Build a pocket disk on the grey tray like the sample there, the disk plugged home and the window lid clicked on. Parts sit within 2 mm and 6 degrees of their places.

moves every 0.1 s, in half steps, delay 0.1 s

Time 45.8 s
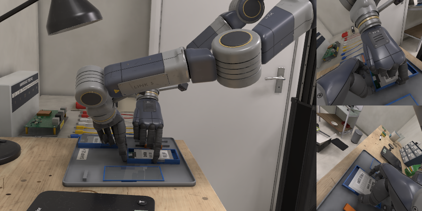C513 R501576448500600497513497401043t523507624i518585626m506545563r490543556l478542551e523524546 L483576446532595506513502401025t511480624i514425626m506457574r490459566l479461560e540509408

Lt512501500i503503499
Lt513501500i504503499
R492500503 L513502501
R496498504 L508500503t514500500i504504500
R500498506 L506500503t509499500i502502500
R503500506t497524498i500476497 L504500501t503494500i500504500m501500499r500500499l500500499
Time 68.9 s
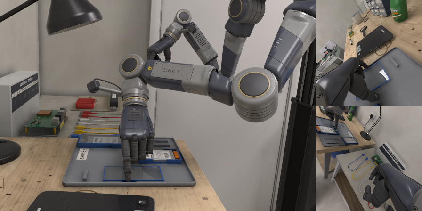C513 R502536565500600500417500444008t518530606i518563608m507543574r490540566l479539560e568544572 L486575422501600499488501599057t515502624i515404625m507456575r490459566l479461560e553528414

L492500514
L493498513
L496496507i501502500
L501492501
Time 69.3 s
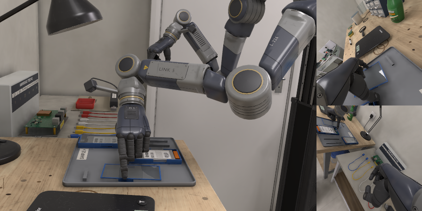C513 R502536565500600500417500444008t518530606i518563608m507543574r490540566l479539560e568544572 L484575425501600499488501599057t515502624i515403625m507456575r490459566l479461560e550527417

L503486494i500501500
L503484489i500499500e497492489
L504486487e499492487
L504490490
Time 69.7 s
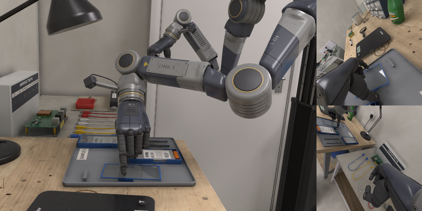C513 R502536565500600500417500444008t518530606i518563608m507543574r490540566l479539560e568544572 L484573423500600499488501599057t515502624i515404625m507456575r490459566l479461560e550526415

hold
hold
hold
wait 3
L506500497499508501500
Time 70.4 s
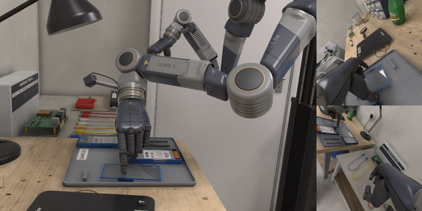C513 R502536565500600500417500444008t518530606i518563608m507543574r490540566l479539560e568544572 L484572422501600499488501599057t515502624i515404625m507456575r490459566l479461560e550526414

L508504497499514501500
L508506497500512500500
L506508497500508500500
L503512500
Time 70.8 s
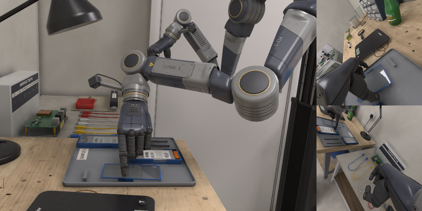C513 R502536565500600500417500444008t518530606i518563608m507543574r490540566l479539560e568544572 L485573422500600498496502600057t515502624i515404625m507456575r490459566l479461560e553527413

L503514500500502500500
L503514500
L501512499
L501508499
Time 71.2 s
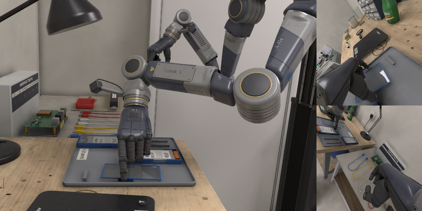C513 R502536565500600500417500444008t518530606i518563608m507543574r490540566l479539560e568544572 L485576422500600498497502600057t515502624i515404625m507456575r490459566l479461560e554528413

hold
L503500500
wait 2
Lt500495500i500505500
hold
Li500505500
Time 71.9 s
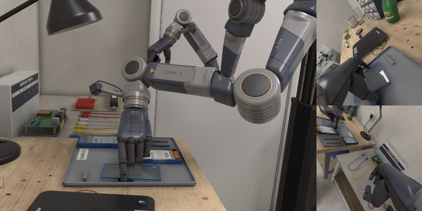C513 R502536565500600500417500444008t518530606i518563608m507543574r490540566l479539560e568544572 L485577422500600498497502600057t515502624i515404625m507456575r490459566l479461560e554529413

Lt500494500i500505500
Lt500494500i500505500
Lt500498500i500501500
Lt500491501i500508501m500500498r500500499l500500499
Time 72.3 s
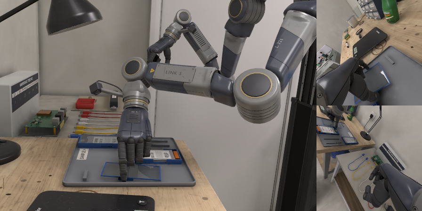C513 R502536565500600500417500444008t518530606i518563608m507543574r490540566l479539560e568544572 L485577422500600499497501600051t515499624i515410625m507456575r490459566l479461560e554529414

Lt500482501i500516500m500500497r500500497l500500497
Lt501476500i501521499l501500497
Lm500500497r500500497
Lt501476499m500500497r500500497l501499497
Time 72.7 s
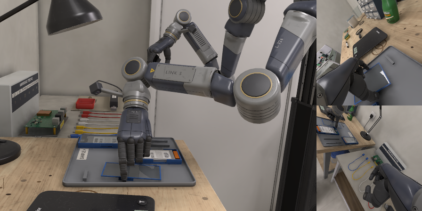C513 R502536565500600500417500444008t518530606i518563608m507543574r490540566l479539560e568544572 L485577422500600499497501600049t515499624i515412626m507456572r490460563l479461557e554529413

Lm500500497
Lt501477499m500500497r500500497
Lm500500497r500500497l500500498
hold
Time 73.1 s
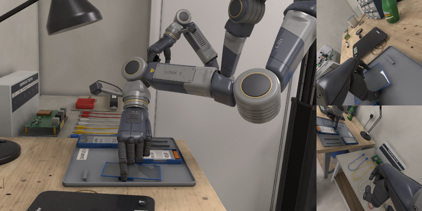C513 R502536565500600500417500444008t518530606i518563608m507543574r490540566l479539560e568544572 L485577422500600499497501600049t515498624i515412626m507456568r491460560l479460554e554529413

L501496499m500500497r499499497l500500498
L501490499
L501478499i501520499m500500497l500499499
L503468500
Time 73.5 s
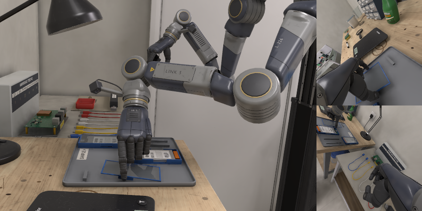C513 R502536565500600500417500444008t518530606i518563608m507543574r490540566l479539560e568544572 L485575422500600498497502600049t515498624i515412625m507456565r490459557l479460552e554528413

L504472501500504500500
L506484503500512500500m500499499r500498499l500499499
L507492507500526500500e513500482
L510494513500538500500e524502476
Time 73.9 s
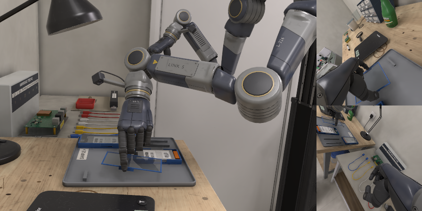C513 R502536565500600500417500444008t518530606i518563608m507543574r490540566l479539560e568544572 L486571422500600498504502600049t515498624i515412625m507456563r490458556l478459551e554528412

L513494513500546500500e532504473
L513494515500554500500e539504469
L514494517500556500500e542504466
L514494517500556500500e544502467
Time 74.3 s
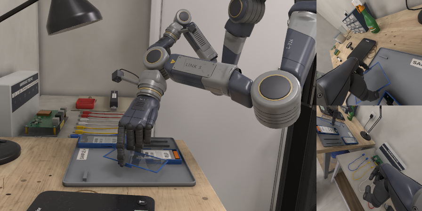C513 R502536565500600500417500444008t518530606i518563608m507543574r490540566l479539560e568544572 L488570426500600498540502592049t515498624i515412625m507455563r490457556l478459551e561528406

L514494517501556501500e544498467
L513494515501556501500e544492464
L513494515500556500500e541488464
L514494517500556500500e538484464
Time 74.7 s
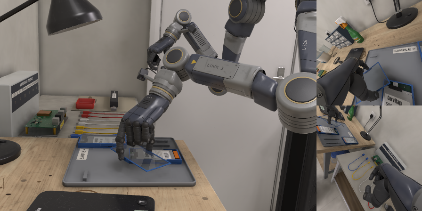C513 R502536565500600500417500444008t518530606i518563608m507543574r490540566l479539560e568544572 L490569429499600499575502567049t515498624i515412625m507455563r490457556l478459551e571528398

L514496517500556500500t500478499e535478462
L513496515500556500500e532472462
L513496515500556500500e527468462
L514496517501558501500e522462460
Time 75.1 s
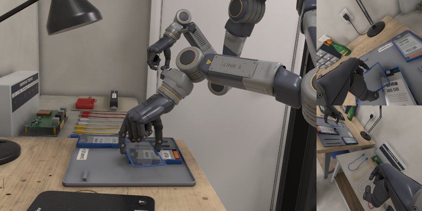C513 R502536565500600500417500444008t518530606i518563608m507543574r490540566l479539560e568544572 L493568433498600499596502529049t515498624i515412625m507455563r490457556l478459551e579523391

L514498517503558500500e515456462
L513498518501556499500e505450463
L513498515500556500500e496442465
L514498517500556500500e487434465
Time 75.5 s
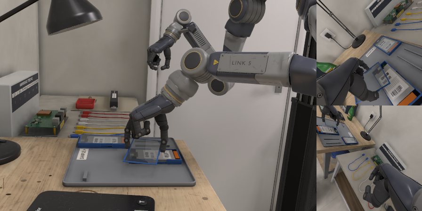C513 R502536565500600500417500444008t518530606i518563608m507543574r490540566l479539560e568544572 L496568437499600500599501486049t515498624i515412625m507455563r490457556l478459551e582514382

L514500517500556500500e476428470
L513500518500558500500e467426476
L513500518501558499500
L513500518503556500500
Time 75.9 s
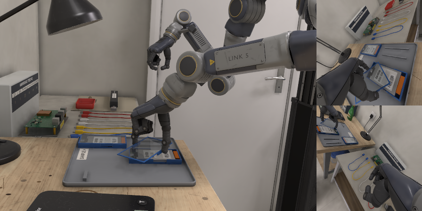C513 R502536565500600500417500444008t518530606i518563608m507543574r490540566l479539560e568544572 L498568440499600500587501450049t515498624i515412625m507455563r490457556l478459551e578499376

L514500517501556501500
L514500517500556500500
L514502520500558500500
L514502520501558501500
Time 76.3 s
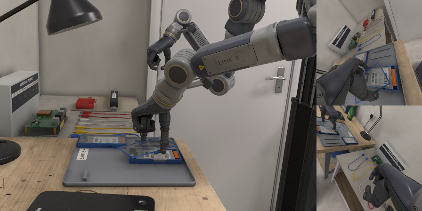C513 R502536565500600500417500444008t518530606i518563608m507543574r490540566l479539560e568544572 L500568444499600501554501416049t515498624i515412625m507455563r490457556l478459551e572493375

L514502517501554501500
L511502514500548500500
L509502511500538500500
L507502507500524500500e476498510
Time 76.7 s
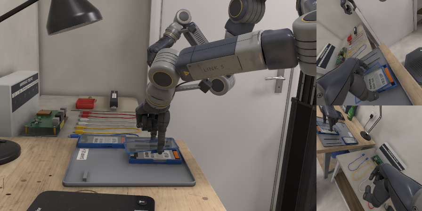C513 R502536565500600500417500444008t518530606i518563608m507543574r490540566l479539560e568544572 L503569448500600502518502402049t515498624i515412625m507455563r490457556l478459551e567499379

L504500504500514500500e486498506
L504500501
hold
hold
